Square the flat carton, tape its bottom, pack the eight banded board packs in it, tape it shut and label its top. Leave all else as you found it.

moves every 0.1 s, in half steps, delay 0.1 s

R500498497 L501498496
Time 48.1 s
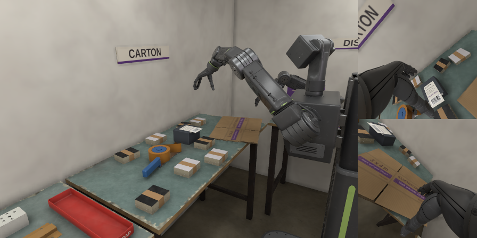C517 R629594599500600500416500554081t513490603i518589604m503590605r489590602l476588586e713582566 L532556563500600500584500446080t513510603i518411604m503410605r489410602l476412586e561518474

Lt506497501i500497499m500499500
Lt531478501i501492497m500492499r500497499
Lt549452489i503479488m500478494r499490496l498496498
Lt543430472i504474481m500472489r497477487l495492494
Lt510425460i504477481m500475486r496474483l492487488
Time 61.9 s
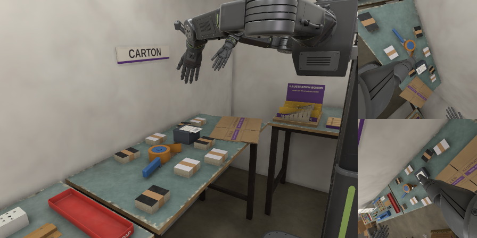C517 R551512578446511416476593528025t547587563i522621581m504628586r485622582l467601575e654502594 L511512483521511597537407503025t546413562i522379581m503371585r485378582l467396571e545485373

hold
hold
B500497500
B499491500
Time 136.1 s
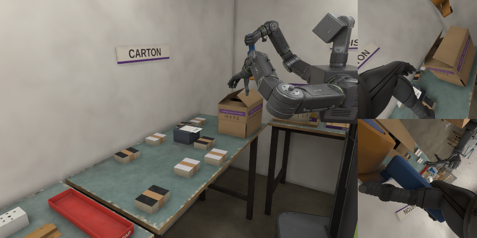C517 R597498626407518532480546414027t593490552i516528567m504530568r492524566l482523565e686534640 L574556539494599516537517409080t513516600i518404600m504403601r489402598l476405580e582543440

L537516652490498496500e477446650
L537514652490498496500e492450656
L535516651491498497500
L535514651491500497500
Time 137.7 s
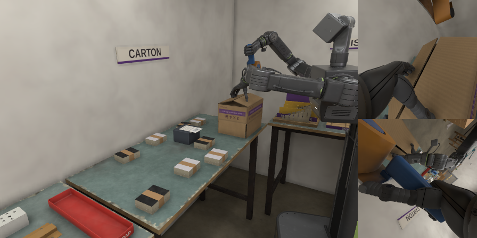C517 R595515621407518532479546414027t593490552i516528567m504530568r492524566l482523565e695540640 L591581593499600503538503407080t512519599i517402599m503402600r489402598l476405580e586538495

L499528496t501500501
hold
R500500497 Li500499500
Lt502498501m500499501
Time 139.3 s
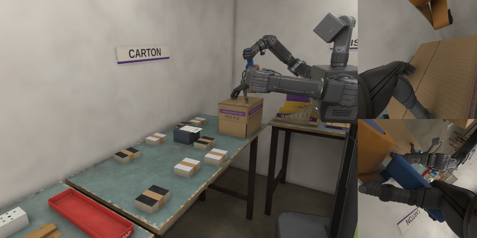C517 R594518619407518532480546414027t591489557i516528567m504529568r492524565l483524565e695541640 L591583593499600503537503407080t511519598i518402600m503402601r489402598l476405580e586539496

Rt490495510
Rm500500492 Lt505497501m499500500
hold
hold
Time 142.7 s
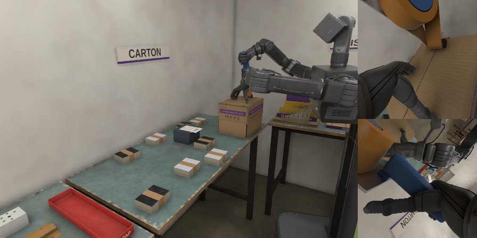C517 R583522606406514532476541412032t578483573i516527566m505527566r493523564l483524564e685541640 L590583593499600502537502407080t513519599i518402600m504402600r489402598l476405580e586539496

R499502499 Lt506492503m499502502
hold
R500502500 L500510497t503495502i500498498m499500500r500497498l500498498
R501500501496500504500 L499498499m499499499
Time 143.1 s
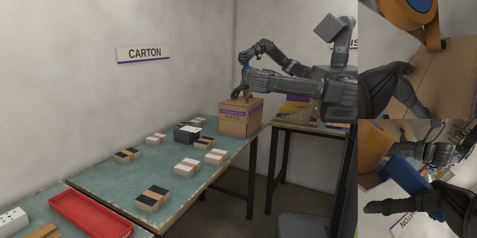C517 R583522605406514532476541412032t578483573i516527566m505527566r493523564l483524564e685541640 L591583593499600502537503407080t513519599i518402600m504401601r489402597l476404580e586539496

L517484488506498503500t503496502e497482489
R499500499494500503500 L549468469517494511500t502497502e491470469
R497500492 L575470448530490518500m500499499
R494500486494500506500 L589486430541488523500t500503498
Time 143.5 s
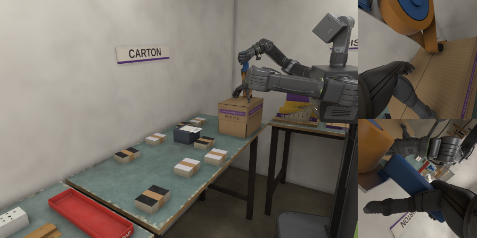C517 R583521606406514532476539411032t578483573i516527566m505527566r493523564l483524564e685541640 L596580590494599509539511409080t515516600i518400598m503401600r489399596l477404580e585535492

R490498479493500507500 L586510428549490525500t498505497
R481498473 L577530435551492525500
R470500462493500504500 L560546449546494519500
R458502448 L539558468537494513500
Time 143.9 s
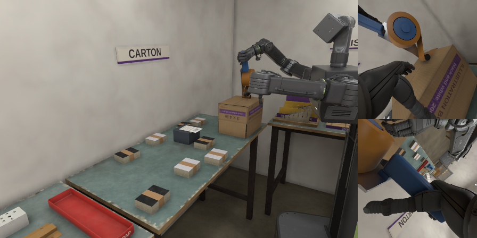C517 R580521602406513532475537411032t578483573i516527566m505527566r493523564l483524564e681540640 L608583580479592534540540418080t513521598i518400598m503400599r489399596l477404580e582542485

R448504430497500503500 L522562483523496508500e497570497
R436506413503500500500 L508560491513498504500e501552501
R423512395507500496500 L504548496
R410520380513500490500
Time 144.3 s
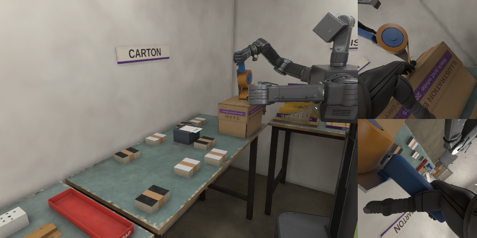C517 R570521589406514532476539411032t578483573i516527566m505527566r493523564l483524564e666537637 L611592579474586544540551424080t513521598i518397596m503397597r489399595l477404579e582552485

R400526367518500487500 L500518497i500503502
R396534363524500484500 Li500506504m501507504r501503502
R394542362528500480500e359464392 Li500508504m501508504r501504502
R394552359531500477500e369462374 Li500509505m501510505r501505503
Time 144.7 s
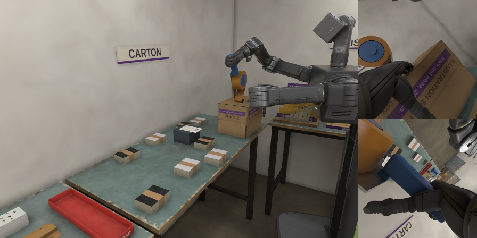C517 R554526568408519534480552417032t578483573i516527566m505527566r493523564l483524564e641532623 L611593578474585545540552425080t513521597i518395595m503394596r489396594l477404579e582553485

R398556363532500475500e381466361 Li500510505m501511505r500506503
R404558372535498475500e397474353 Li500511505m501512505r500506503
R417558387532498475500e421478360 Li500512506m501513505r500507503
R430554405531498477500e441474365 Li500512506m501514505
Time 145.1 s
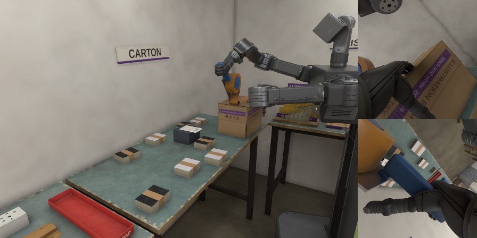C517 R538535546411526538490570429032t578483573i516527566m505527566r493523564l483524564e623526599 L611592578474585546539553425080t513521597i518396596m503395597r490397595l477403579e582553485

R446544426527500481500e460476381 Li499513506m501514505r500507503
R461534446524500484500 Li499513506m501515505
R477520466520500485500t499500501 Li499514506m501515506
Rt496499504 Li499514506m501516506r500506503
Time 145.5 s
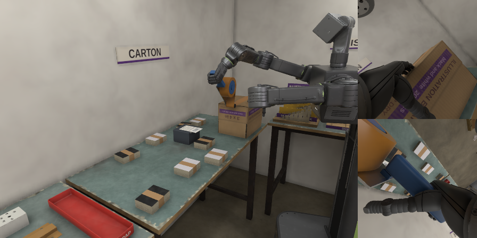C517 R530542536414528541497579439032t578483574i516528566m505528566r493523564l483523564e617523582 L611592578473585546539553425080t513521598i518398596m504397598r490399596l477403579e582553485

R497502494t494498505 Li499514506
Li499514506m501516505r500506502
Li499514506m500517505
Li499515506
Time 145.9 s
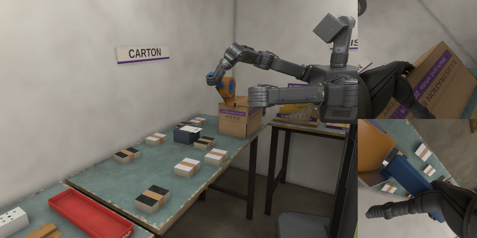C517 R529542535414529542498581441034t572481579i516528566m505528566r493523564l483523564e617523579 L611592579473584547539554425080t513521598i518399598m504398599r490401596l477403579e582553485

hold
R503498503 Lm500517505r499504502
R500516500507500493500 Lr499503502
R494550494514502488500
R494562494517502488500 Li498515505m500518504
R503546503e496510490 Lr500503501
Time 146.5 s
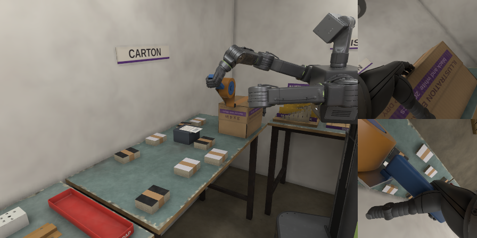C517 R528548534415530544500583445034t572481579i516528566m505528566r493523564l483523564e616525577 L611592579473584547539554425080t513521598i518400598m503398599r489401597l477403579e582553485

R514514517508502494500e507488510
R523488528e517472525 Lr500502501
R526472531e520468528 Lm500518504
R525468532e523464528 Lr500501501
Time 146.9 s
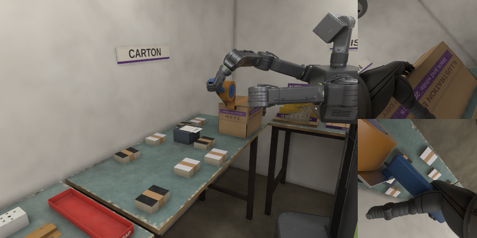C517 R531549537415529545500584446034t572481579i516528567m505528566r493523564l483523564e617522581 L611592579473584547539554425080t513521598i518400598m503399599r490401597l477403579e582553485

R522472526e522466521
R515482520e516474510 Lr499501500
R509492511 Li498514506r499500500
hold
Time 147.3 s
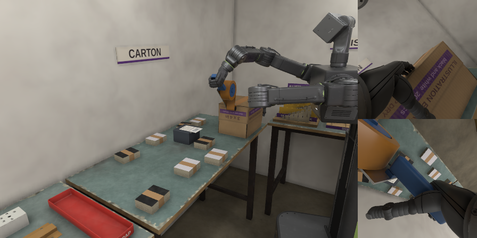C517 R533546540416529545500584446034t572481579i516529567m505528566r493522564l483523564e620518584 L611592579473584547539554425080t513521598i518400598m503399599r489401596l477403579e582553485

hold
hold
R504502504510498490500 Lm500519505
R506504506511498488500
R506518506511498488500 Li499515505r500500499
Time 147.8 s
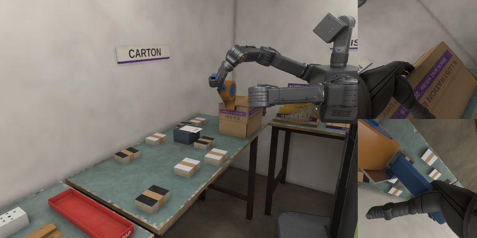C517 R533546541416529545501585447034t572481579i516529567m505528566r493522564l483522564e620517583 L611592578473584547538554425080t513521598i518400598m503399599r489400596l477403579e582553485

R506530506
R506540506
R504542504 Li498515505r501499500
R504532504
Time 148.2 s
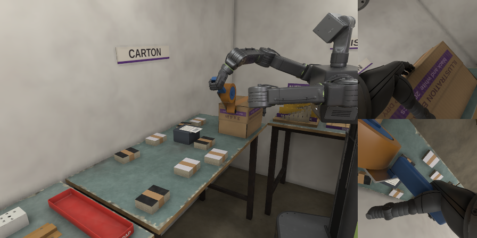C517 R533551541416530546502585448035t572481579i516529567m505528566r493522564l483523564e619520584 L611592578473584547539554425080t513521598i518400598m504399599r489400596l477403579e582553485

R500516500506498494500
R486492483494498503500
R471464461482498513500 Lm500520505
R462414450472498520500
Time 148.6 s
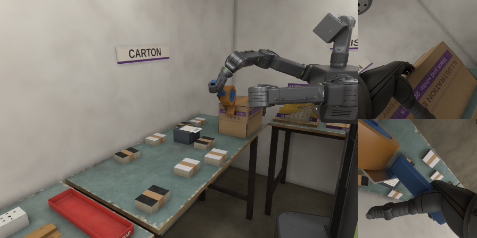C517 R531551539415529544499583444034t572481579i516529567m505528566r493522564l483523564e618521583 L611592579473584547539554425080t513521598i518401598m503399599r490399596l477403579e582553485

R467362454465500528500e507470470 L496514499
R494304492458500532500e530446512 L493486493
R532264539453500538500e556432563 L487456482m500520504
R578254598451500539500e586436621 L474442452
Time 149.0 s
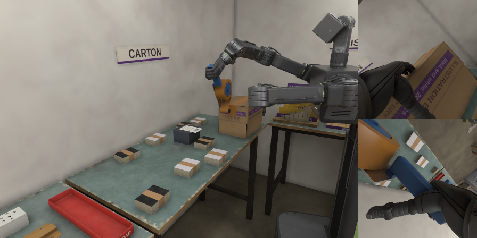C517 R528524535411523538486566426034t572481579i516529567m505528566r493522564l483523564e622514584 L610589577474585545539552424080t513521598i517409601m504409602r490399596l477403579e581551484

R610274631454500536500e602454645 L460442420i499505501m500509501
R597342610469498526500e586474616 L436452388i501491497m500491499
R561414564 L420468376i501487496m500484497
R522468521494500503500 L433482402i501488496m500484496
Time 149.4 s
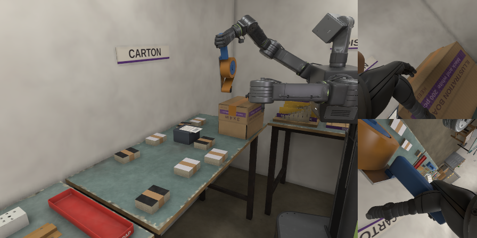C517 R543495553407515533476546414034t572481579i516529567m505528566r493522564l483523564e635508603 L601581563475586544540550423080t513521598i517406600m504409602r490399596l477403579e579544463

L458492440
L484496476
R506498503
L504498501
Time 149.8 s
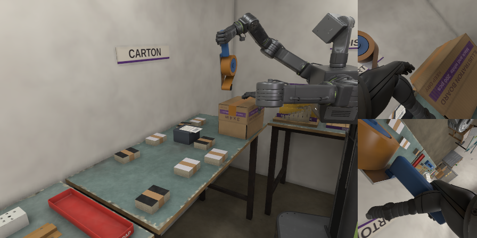C517 R542494553407515534476545414034t572481579i516529567m505528566r493522564l483523564e636507603 L596580555475587544540550423080t513521598i517401598m504400599r490399596l477403579e580543453

R507498501501500499500
hold
R503500497501500499500
hold
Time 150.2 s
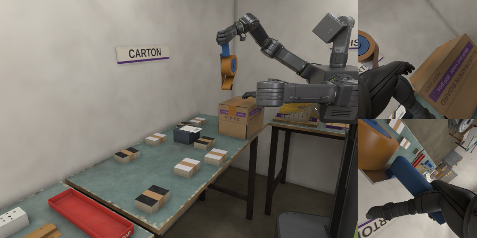C517 R543494553407515534476545414034t572481579i516529567m505528566r493522564l483523564e636507603 L596580555475587543540550423080t513521598i517401598m504400599r490399596l477403579e580543453

L501500499
hold
hold
hold
L484492456505494489500e512496439
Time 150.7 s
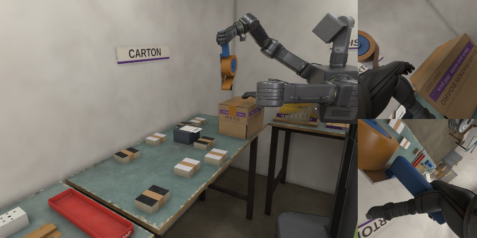C517 R543494553407515534476544414034t572481579i516529567m505528566r493522564l483523564e636508604 L596580555475587543540550423080t513521598i517401598m504400599r490399596l477403579e580543452

R509502503499500496500 L463484414511488474500e532498378
R536524523490500487500 L450478379515484464500e556500332
R567548545481502476500 L445476367516482460500e579502320
R592566569474504469500 L445476367516482460500e597500327
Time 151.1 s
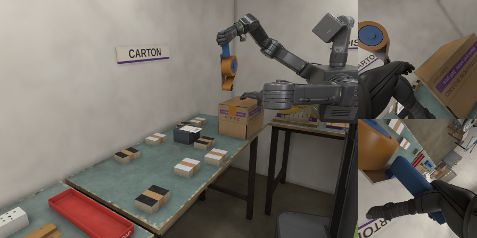C517 R545497555407518533477542412034t572481579i516529567m505528566r493522564l483523564e638509609 L590578542484587547552548429080t513521598i517401598m504400599r490399596l477403579e587543429

R605576582471504464500 L447476368515482459500
R606580586468504461500 L447476368515482459500
R605584584468502461500 L445476367518482459500
R600588580468502461500 L442474367518482459500
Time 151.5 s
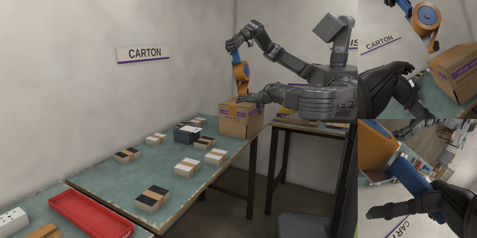C517 R561510568413539530482531407034t572481579i516529567m505528566r493522564l483523564e650518624 L581575520499585553569539439080t513521598i517401598m504400599r490399596l477403579e607543405

R596594576470502462500 L441474365518480459500
R592602572471502464500e594566560 L442474367518480459500
R586610569472504465500 L444474365518480459500
R583614566474504467500 L444476365518482461500
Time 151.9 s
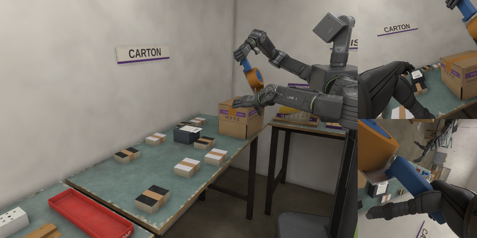C517 R576526580422558522486518403034t572481579i516529567m505528566r493522564l483523564e665530635 L572571498512578562583527451080t513521598i517401598m504400599r490399596l477403579e625547393

R582616565475502465500 L445474364518484461500
R582618565475502468500 L447476365518484461500
R582618565474502467500 L451478372518484461500
R582618565474502467500 L466482409511488472500
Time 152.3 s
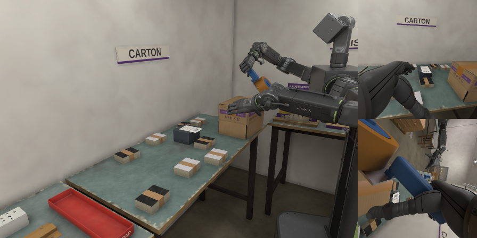C517 R590546591432572514486506401034t572481579i516529567m505528566r493522564l483523564e683541640 L563567476521567571592512462080t513521598i517401598m504400599r490399596l477403579e635550390

R578610561475502468500 L482490449
R557580544483502475500
hold
L500498497500500500500
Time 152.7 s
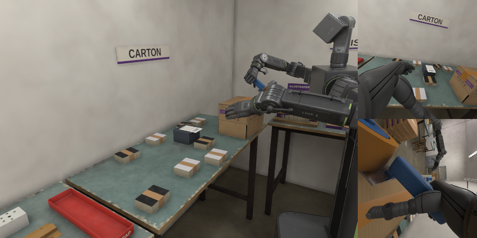C517 R601563600443582505485496401034t572481579i516529567m505528567r493522564l483523564e696545640 L560565468524562575594504466080t513521598i517401598m504400599r490399596l477403579e635550390

R506502500 L500500497
hold
hold
R504498499499500496500
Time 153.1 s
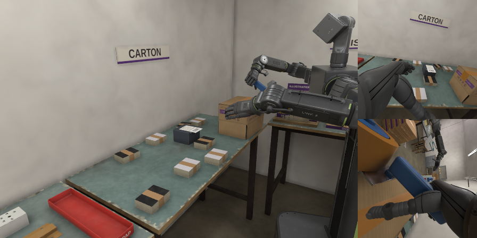C517 R602564600444583505485496401034t572481579i516529567m505528567r493522564l483523564e696546640 L560565467524562575594504466080t513521598i517401598m504400599r490399596l477403579e635550390

L503498500
L504498501
hold
R503496500499500496500
hold
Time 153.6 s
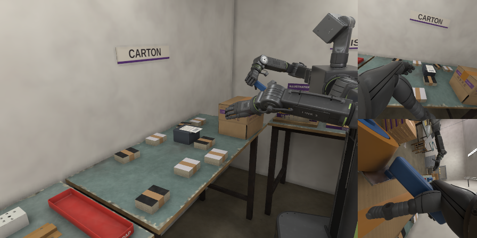C517 R602564600445583504485495401034t572481579i516529567m505528567r493522564l483523564e696546640 L560565468524562575594504466080t513521598i517401598m504400599r490399596l477403579e635550390

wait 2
R504494499 L501494499
R504480499e500478500 L501482499e496490501
R504460499e497464500 L501462499e496474501
R503446500e496454501 L503448500e496462501
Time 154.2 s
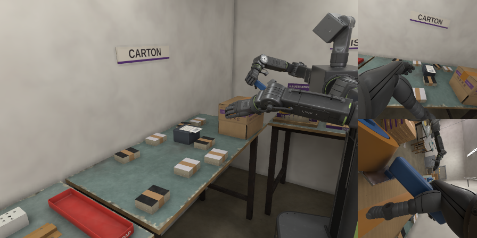C517 R602562600445583504485495401034t572481579i516529567m505528567r493522564l483523564e696543640 L560563468524562575594504466080t513521598i517401598m504400599r490399596l477403579e635549390

R503446500e494454500 L503448500e497456503
R501448499e494454500 L503450500e497454503
R501450499e496454501 L503452500e497454500
R501454499e497456503 L501456499e499456501
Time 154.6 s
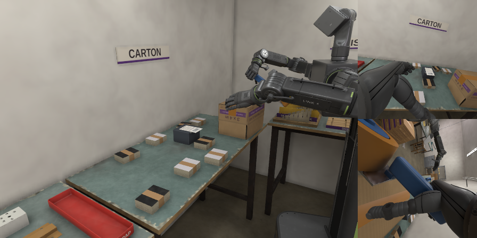C517 R602553600445583504485495401034t572481579i516529567m505528567r493522564l483523564e696535640 L560554468524562575594504466080t513521598i517401598m504400599r490399596l477403579e635542390

R503464500e500458500 L501466499e500458500
Re500470500 Le500468503
hold
hold
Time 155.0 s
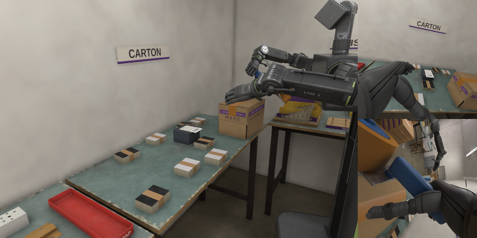C517 R602549600445583504485495401034t572481579i516529567m505528567r493522564l483523564e696530640 L560550468524562575594504466080t513521598i517401598m504400599r490399596l477403579e635536390

hold
hold
B501501501
B506503505
B512507510
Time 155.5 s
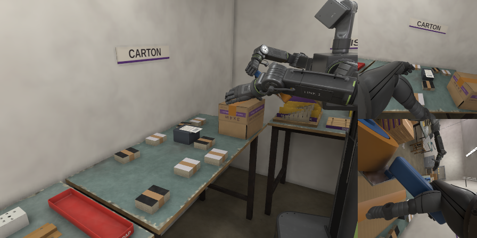C517 R601549600444583504486495401034t572481579i516529567m505528567r493522564l483523564e694530640 L560550467524562575594504467080t513521598i517401598m504400599r490399596l477403579e635536389

B519511516
B526515522
B532518527
B538522531
